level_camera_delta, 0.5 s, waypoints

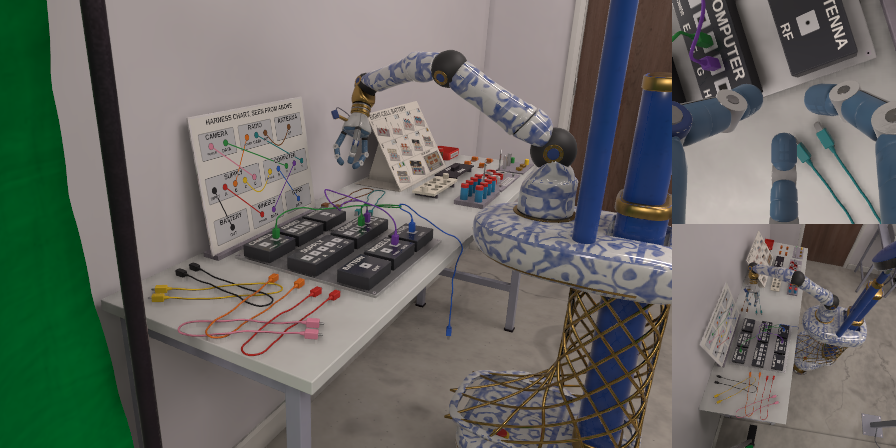R 42 395 1622, -21 84 -51, -15 48 86, 31, tips 0 -24 147, 20 12 146, -21 12 146. Base. Camera 1375, 0 34 94, 100 0 0

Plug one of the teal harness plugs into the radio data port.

R543578575467525479501t500499500i500500500m500500500 B500500500
